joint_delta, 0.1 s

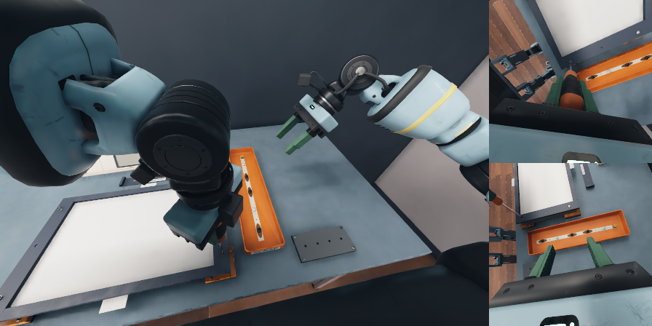R joints 105 53 -67 96 -65 78 133, 521 -190 214, 1 65 -76, 100 0 1, 62. L joints 151 14 -105 122 119 -69 151, 316 11 199, 1 1 -100, 81 -59 0, 29. Torso joints 428. Base. Head -10 45. Camera 182 -15 490, 70 -13 -70, -18 -98 0

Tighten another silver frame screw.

R500500500499500500500500 L499501498502497501498471 B500500500
